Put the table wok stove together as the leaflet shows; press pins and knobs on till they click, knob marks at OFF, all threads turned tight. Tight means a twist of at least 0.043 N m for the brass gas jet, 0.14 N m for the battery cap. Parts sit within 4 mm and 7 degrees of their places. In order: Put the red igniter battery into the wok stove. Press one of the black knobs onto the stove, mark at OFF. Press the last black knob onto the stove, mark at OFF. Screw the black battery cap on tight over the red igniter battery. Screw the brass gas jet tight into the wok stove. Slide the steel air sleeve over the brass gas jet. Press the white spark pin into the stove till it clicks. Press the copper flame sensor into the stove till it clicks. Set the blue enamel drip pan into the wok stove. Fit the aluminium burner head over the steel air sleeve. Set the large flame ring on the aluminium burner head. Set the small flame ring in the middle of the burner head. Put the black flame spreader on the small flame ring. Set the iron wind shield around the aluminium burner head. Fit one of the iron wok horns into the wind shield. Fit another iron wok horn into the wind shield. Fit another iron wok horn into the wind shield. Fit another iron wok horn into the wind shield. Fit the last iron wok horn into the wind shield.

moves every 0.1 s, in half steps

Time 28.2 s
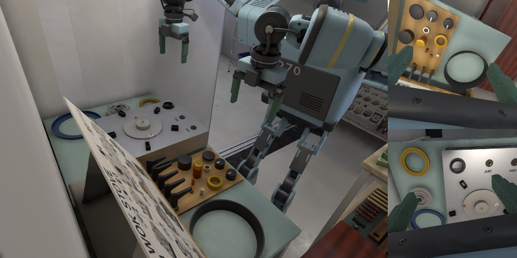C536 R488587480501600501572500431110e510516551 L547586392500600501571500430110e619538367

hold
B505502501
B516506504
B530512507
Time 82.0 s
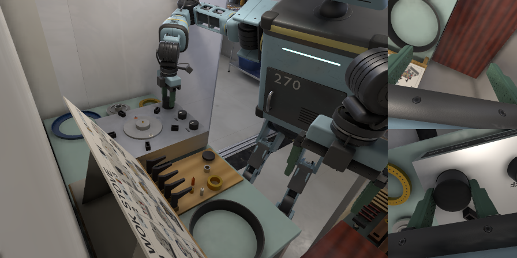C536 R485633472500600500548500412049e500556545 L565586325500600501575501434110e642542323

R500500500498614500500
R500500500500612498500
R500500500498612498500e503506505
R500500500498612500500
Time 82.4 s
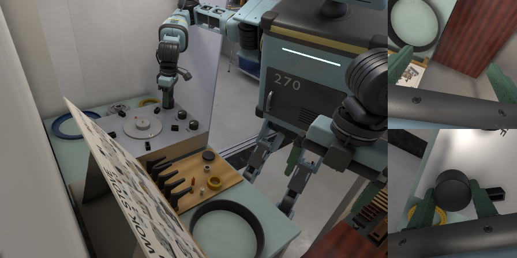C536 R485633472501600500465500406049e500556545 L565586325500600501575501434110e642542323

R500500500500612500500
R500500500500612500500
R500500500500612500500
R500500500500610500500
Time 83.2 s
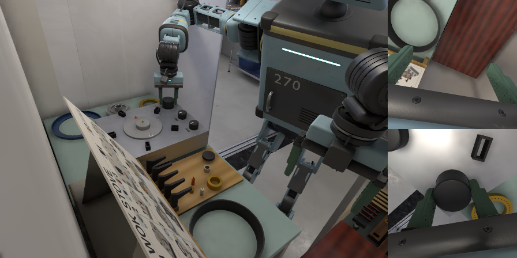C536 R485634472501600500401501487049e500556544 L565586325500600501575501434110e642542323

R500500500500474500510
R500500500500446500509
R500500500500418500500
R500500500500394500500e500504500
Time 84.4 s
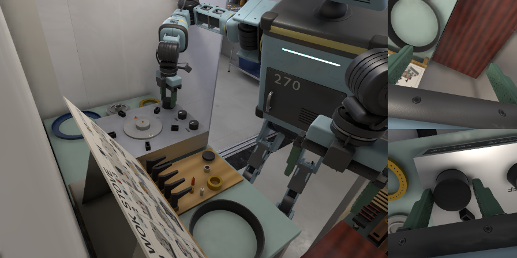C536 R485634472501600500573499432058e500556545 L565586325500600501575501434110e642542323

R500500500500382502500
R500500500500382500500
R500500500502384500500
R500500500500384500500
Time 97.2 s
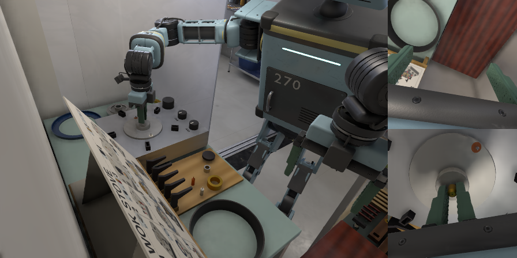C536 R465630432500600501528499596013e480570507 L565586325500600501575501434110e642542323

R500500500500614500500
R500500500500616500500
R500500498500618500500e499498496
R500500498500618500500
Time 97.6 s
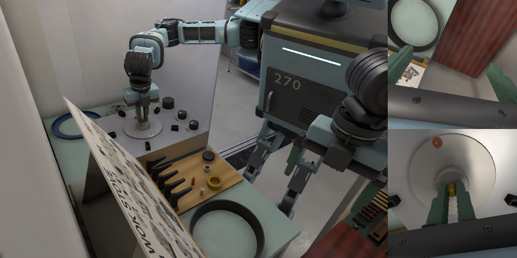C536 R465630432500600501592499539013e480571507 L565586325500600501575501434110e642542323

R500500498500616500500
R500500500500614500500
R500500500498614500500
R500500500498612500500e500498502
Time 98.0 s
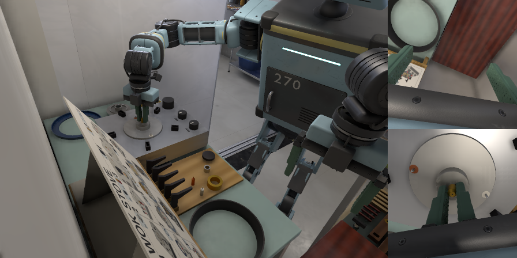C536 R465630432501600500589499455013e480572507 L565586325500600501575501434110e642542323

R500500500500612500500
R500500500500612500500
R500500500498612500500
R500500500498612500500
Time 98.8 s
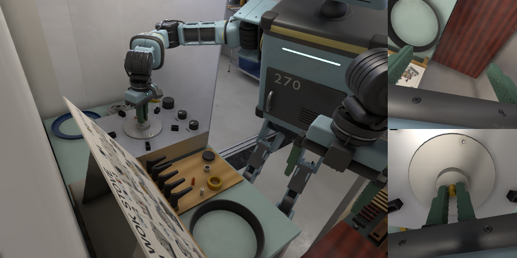C536 R465630432500600500443500418013e480573508 L565586325500600501575501434110e642542323

R500500500500612500500e500500500
R500500500500612500500
R500500500500604500500
R500500500500564500500
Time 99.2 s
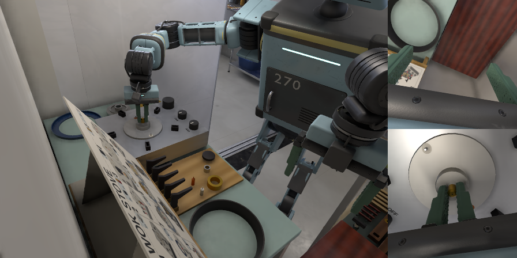C536 R465630432500600500402500481013e480573508 L565586325500600501575501434110e642542323

R500500500500524500500
hold
hold
R500500500500460500510
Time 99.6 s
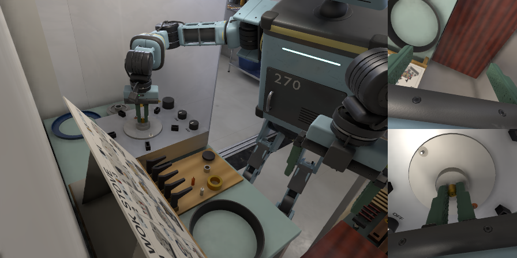C536 R465630432500600500402500482014e480574508 L565586325500600501575501434110e642542323

R500500500500418500508
R500500500500398500500e500492502
R500500500500392500500
R500500500500388500500
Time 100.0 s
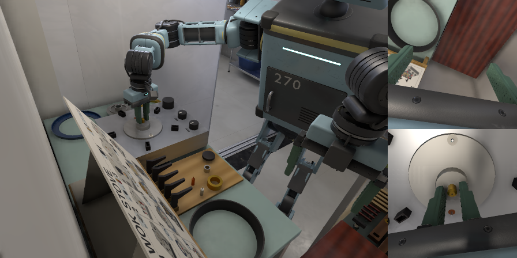C536 R465630432500600500443500418021e480573508 L565586325500600501575501434110e642542323

R502502500500388500500
R500500500500388500500
R500500500500388500500e498492498
R500500500500388500500
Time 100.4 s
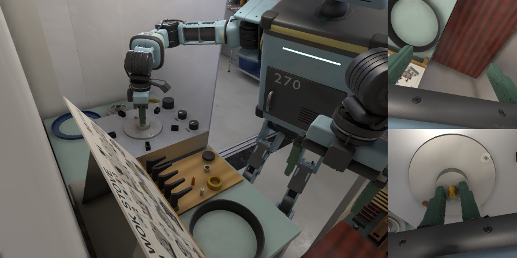C536 R465630432501600499524499403021e480572508 L565586325500600501575501434110e642542323

R500500500500388500500
R500500502502388500500
R500500500500388500500
R500500500500386500500
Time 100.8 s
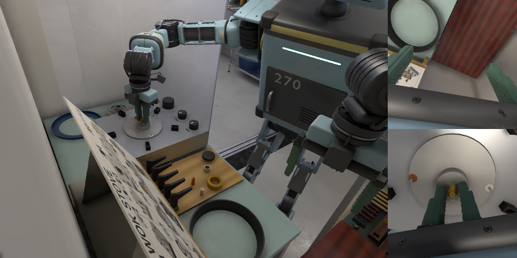C536 R465630432501600500589499454021e480572507 L565586325500600501575501434110e642542323

R500500500500386500500e498492498
R500500500500388500500
R500498500500388502500
R500500500500388502500
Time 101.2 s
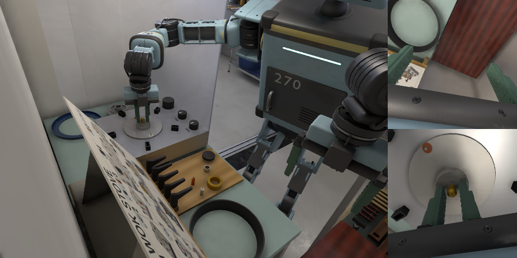C536 R465630432501600501596499527021e480571507 L565586325500600501575501434110e642542323

R500500500500388500500
R500500500500388500500
R500500500500388500500e498492500
R500500500500388500500
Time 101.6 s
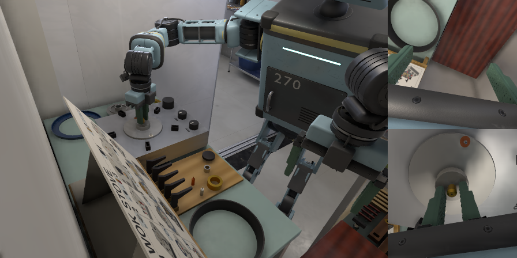C536 R465630432501600501533499594021e480571507 L565586325500600501575501434110e642542323

R500500500500388500500
R500500500500388502500
R500500500500388502500
R500500500500386500500e500492502
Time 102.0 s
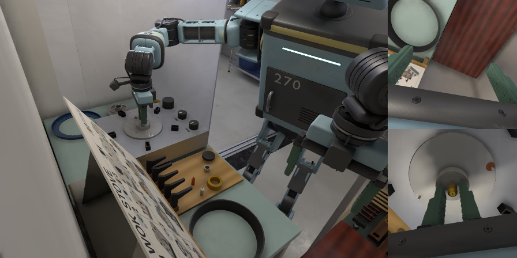C536 R465630432500600500451499587021e480570507 L565586325500600501575501434110e642542323

R500500500502386500500
R498498500500392500500
R500500500500426500500
hold
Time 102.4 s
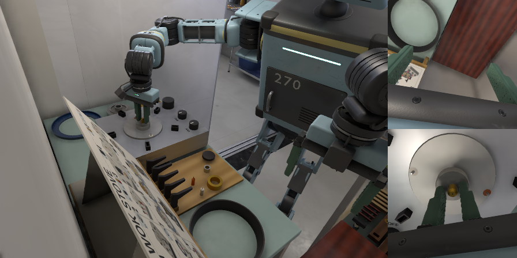C536 R465630432500600500408499539021e480570507 L565586325500600501575501434110e642542323

R500502500500494500500
hold
hold
R500500500500542500479
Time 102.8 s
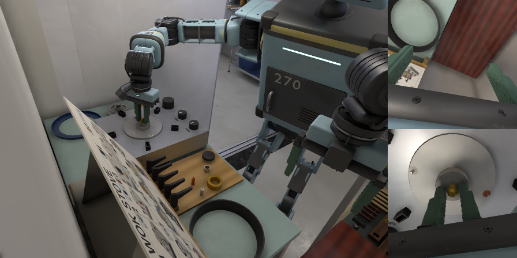C536 R465630432500600500409500542021e480570507 L565586325500600501575501434110e642542323

R500500500500582500500
R500500500500600500500
R500500500500608500500e500496502
R500500500500612500500
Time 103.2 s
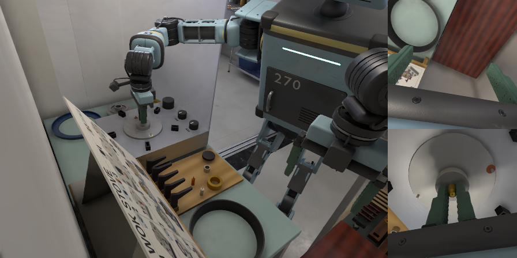C536 R465630432500600501465499594013e480570507 L565586325500600501575501434110e642542323

R500500500500612500500
R500500500500612500500
R500500500500614500500
R500500500500614500500
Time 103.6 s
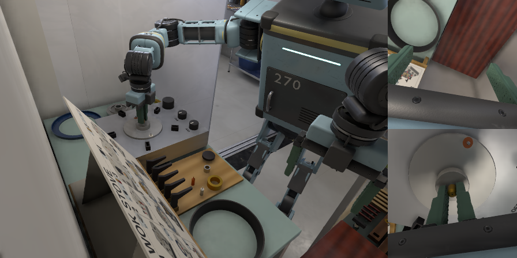C536 R465630432500600501548499588013e480571507 L565586325500600501575501434110e642542323

R500500500500612500500e500496502
R500500500500612500500
R500500500500612500500
R500500500500612500500
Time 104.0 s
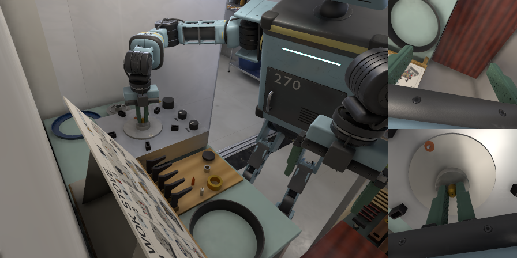C536 R465630432501600501598499522013e480571507 L565586325500600501575501434110e642542323

R502500500500612500500
R502500500500612500500
R502500500500612500500e500496502
R502500500500612500500
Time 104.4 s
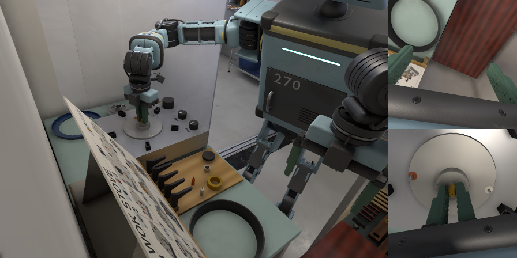C536 R465630432501600500581499441013e480572507 L565586325500600501575501434110e642542323

R502500500500612500500
R502500500500612500500
R502500500500612500500
R502500500500612500500
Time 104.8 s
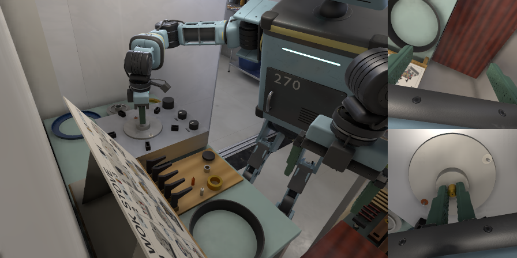C536 R465630432501600500509500400013e480573507 L565586325500600501575501434110e642542323

R502500500500614500500e501498504
R500500500500614500500
R500500500500612500500
R500500500500612500500
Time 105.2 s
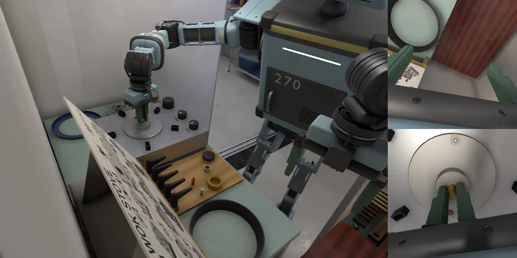C536 R465630432500600500430500428013e480573508 L565586325500600501575501434110e642542323

R500500500500612500500e500498502
R500500500500610500500
R500500500500574500500
R500500500500528500500
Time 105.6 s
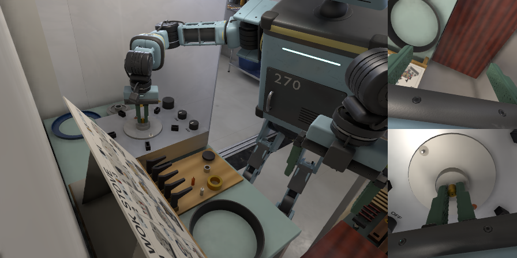C536 R465630432500600500401500485013e480573507 L565586325500600501575501434110e642542323

R500500500500506500500
hold
hold
R500500500500460500510
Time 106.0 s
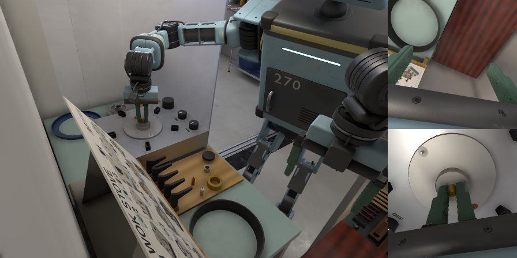C536 R465630432500600500402500482013e480573507 L565586325500600501575501434110e642542323

R500500500500418500508
R500500500500398500500
R500500500500392500500
R500500500500388500500e500492502
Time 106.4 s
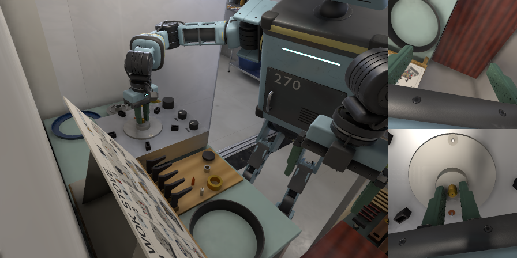C536 R465630432500600500443500418021e480573508 L565586325500600501575501434110e642542323

R500500500500388500500
R500498500500388500500
R502502500500388500500
R500500500500388500500
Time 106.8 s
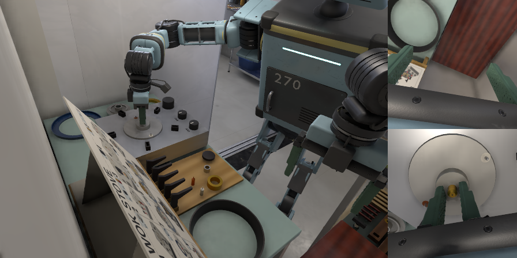C536 R465630432501600500524500403021e480573508 L565586325500600501575501434110e642542323

R500500500500388500500e498492498
R500500500500386500500
R500500500500388500500
R500500500500388500500
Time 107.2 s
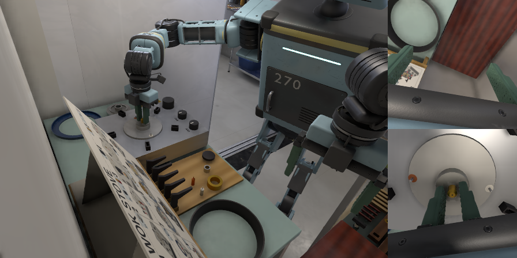C536 R465630432501600500589499454021e480572508 L565586325500600501575501434110e642542323

R500500500500388500500
R500500500500388500500
R500500500500386500500e498492498
R500500500500386502500
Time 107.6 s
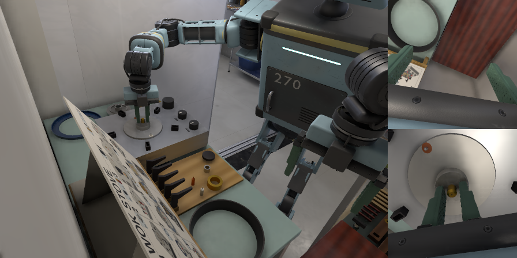C536 R465630432502600501596498527021e480571507 L565586325500600501575501434110e642542323

R500498500500388502500
R500500500502388500500
R500500500500388500500
R500500500500388500500
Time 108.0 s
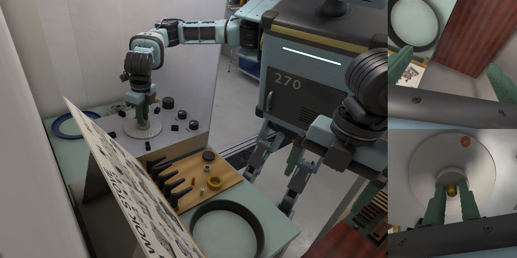C536 R465630432501600501533499595021e480571507 L565586325500600501575501434110e642542323

R500500500500388500500e498492500
R500500500500388500500
R500500500500388500500
R500500500500388500500
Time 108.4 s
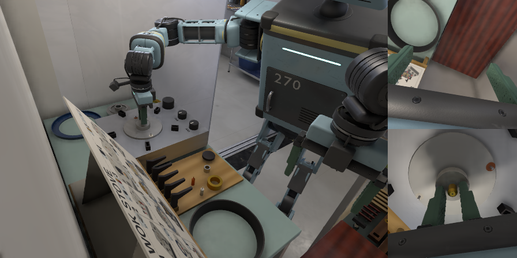C536 R465630432500600501450499587021e480570507 L565586325500600501575501434110e642542323

R500500500500388500500
R498500500500390500500e500492502
R498500500500426500500
R500500500500472500500
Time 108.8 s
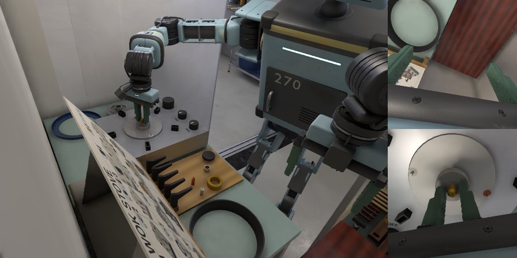C536 R465630432500600501408500539021e479569507 L565586325500600501575501434110e642542323

hold
hold
R500500500500540500479
R500500500500580500500
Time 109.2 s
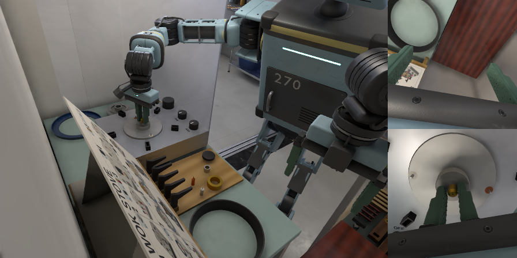C536 R465630432500600501418499557014e480569507 L565586325500600501575501434110e642542323

R500500500500600500500
R500500500500608500500
R500500500500612500500
R500500500500612502500e500498500
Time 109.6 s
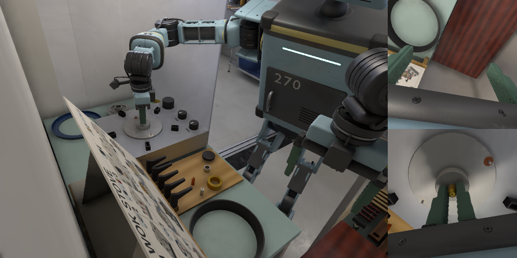C536 R465630432500600501485499599013e480571507 L565586325500600501575501434110e642542323

R500500500500612502500
R500500500500612500500
R500500500500612500500
R500500500500612500500e500498502
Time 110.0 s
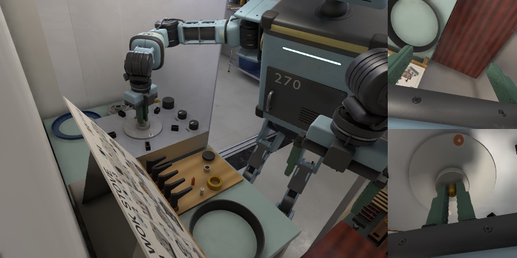C536 R465630432500600501564499576013e480571507 L565586325500600501575501434110e642542323

R500500500500612500500
R500500500500612500500
R500500500498612500500
R502500500498614500500
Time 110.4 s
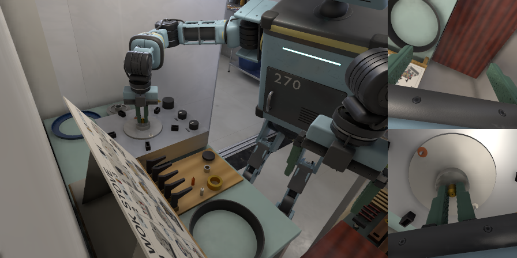C536 R465630432501600500600499502013e480572507 L565586325500600501575501434110e642542323

R502500500500614500500e500498502
R502500500500612500500
R502500500500612500500
R502500500500612498500
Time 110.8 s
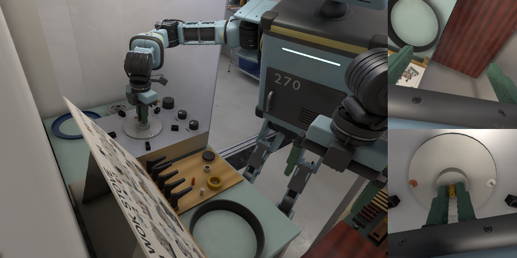C536 R465630432501600500567500425013e480572507 L565586325500600501575501434110e642542323

R502500500500612498500
R502500500500612500500e500498500
R502500500500612500500
R502500500498612500500
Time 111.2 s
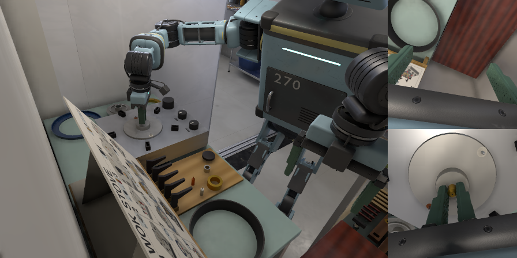C536 R465630432500600500488500401013e480572507 L565586325500600501575501434110e642542323

R502500500498612500500
R502500500500612500500
R500500500500612500500e500498500
R500500500498614500500
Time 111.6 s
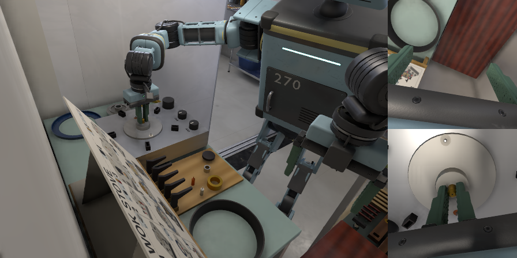C536 R465631432500600500417500444013e480573508 L565586325500600501575501434110e642542323

R500500500500610500500
R500500500500574500500
R500500500500530500500
hold
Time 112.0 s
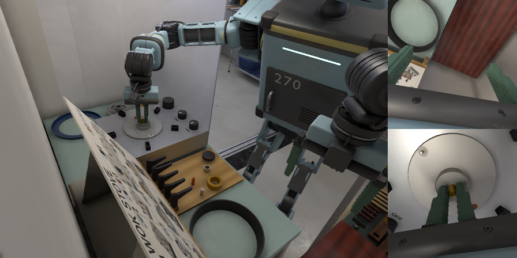C536 R465631432500600500401500485013e480574507 L565586325500600501575501434110e642542323

hold
R500500500500458500510
R500500500500418500508
R500500500500400500500
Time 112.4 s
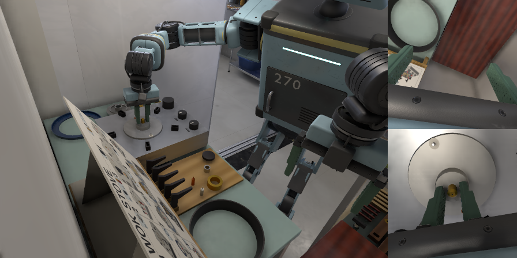C536 R465631432500600500410500456022e480574508 L565586325500600501575501434110e642542323

R500500500500392500500e498490502
R500500500500388500500
R500498500500388500500
R500498500500388500500
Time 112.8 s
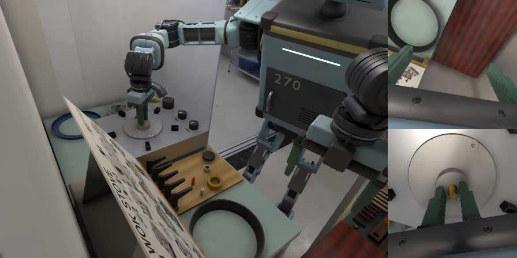C536 R465630432500600500482500402021e480573508 L565586325500600501575501434110e642542323

R500500500500388500500
R500500500500388500500
R500500500500388500500e498492498
R500500500502386500500
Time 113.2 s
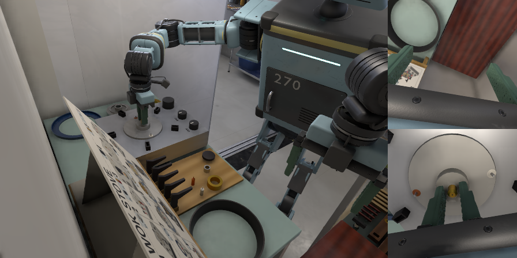C536 R465631432501600500554499416021e480572508 L565586325500600501575501434110e642542323

R500500500500386500500
R502502500500388500500
R500500500500388500500
R500500500500388500500e498494498
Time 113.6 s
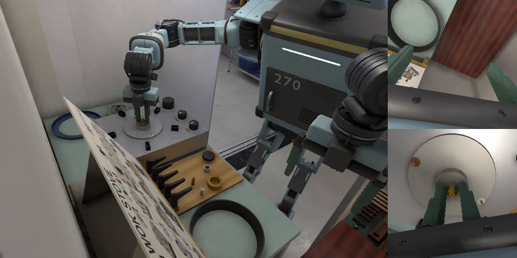C536 R465630432501600500600499497021e480572507 L565586325500600501575501434110e642542323

R500500500500388500500
R500498500500388502500
R500500500500388502500
R500500500500388500500
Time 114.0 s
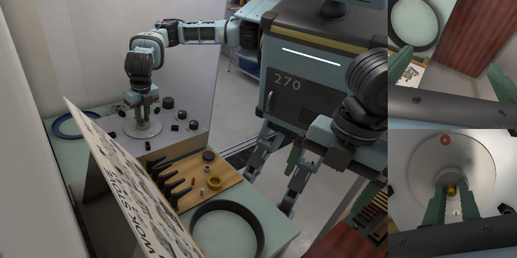C536 R465630432501600501568499573021e480571507 L565586325500600501575501434110e642542323

R498500500502388500500e498492498
R498500500500388500500
R500500500500388500500
R500500502500388500500
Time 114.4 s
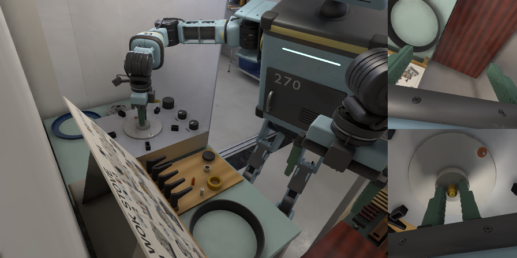C536 R465631432500600501490499600021e480570507 L565586325500600501575501434110e642542323

R500500500500386500500
R500500500500388500500
R500500500500388500500e500492502
R500500500500390500500
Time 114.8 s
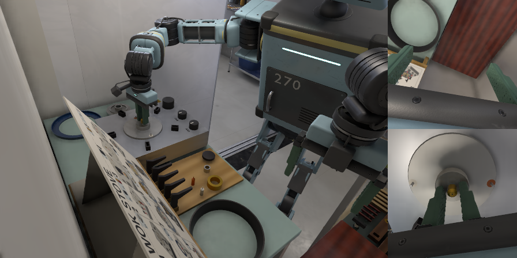C536 R465630432500600501419500558021e480570507 L565586325500600501575501434110e642542323

R500500500500426500500
R500500500500470500500
hold
hold
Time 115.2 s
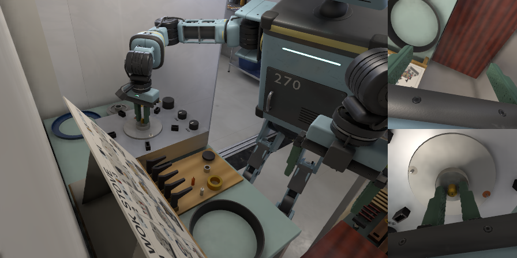C536 R465630432500600501407500537021e480570507 L565586325500600501575501434110e642542323

R500500500500542500479
R500500500500582500500
R500502500500602500500
R500502500500608500500e500498500
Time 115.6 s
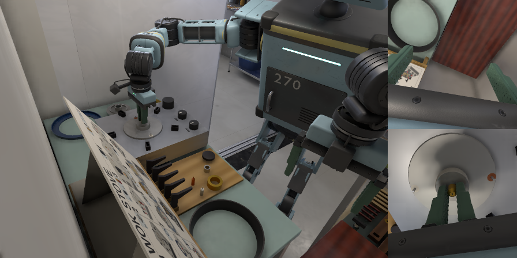C536 R465630432500600501445499584013e480570507 L565586325500600501575501434110e642542323

R500502500500612500500
R500502500500612500500
R500502500500612500500
R500502500500612500500
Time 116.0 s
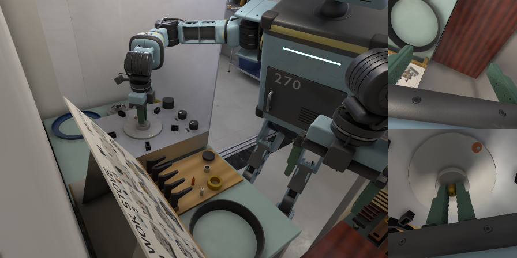C536 R465630432500600501527499596013e480571507 L565586325500600501575501434110e642542323

R500502500500614500500e500498500
R500502500500618500500
R500502500500616500500
R500502500500614500500
